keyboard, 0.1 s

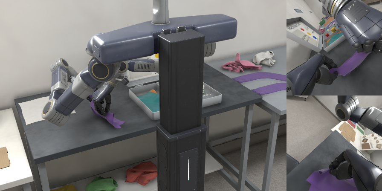R -210 849 1520, 5 100 2, -87 5 -49, 0, tips 16 38 125, 25 49 125, 8 49 127, -10 43 56, -22 41 51. L -289 846 1651, 7 100 3, -87 7 -48, 0, tips 15 -45 122, 23 -57 125, 6 -58 123, -11 -43 56, -22 -42 51. Base. Camera 924, -2 45 89, 100 3 0

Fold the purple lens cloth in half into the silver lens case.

-
